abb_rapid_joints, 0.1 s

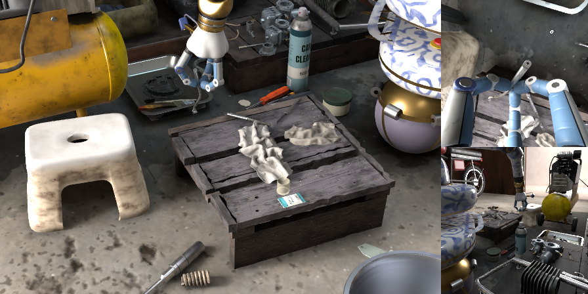R joints -12 83 49 65 -71 50 -138, 564 357 185, 15 6 -99, -86 -49 -16, 4, tips 0 -14 132, 5 5 132, -7 5 131. Torso joints 21. Camera 96 1544 949, 27 -76 -59, -94 -33 0
MoveAbsJ [-12.1,83.3,48.6,65.0,-71.4,50.3,-138.0], vmax, fine, tool0;
g_MoveTo 4.4;
Set_thumb [0.0,-14.5,132.4];
Set_index [5.4,4.6,132.3];
Set_middle [-7.4,5.2,130.7];
Set_torso [20.6];

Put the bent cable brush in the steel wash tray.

MoveAbsJ [-7.0,81.6,46.1,69.5,-76.5,44.3,-133.2], vmax, fine, tool0;
g_MoveTo 0.0;
Set_thumb [0.0,-9.0,129.2];
Set_index [1.4,-0.4,129.2];
Set_middle [-3.1,1.9,127.5];
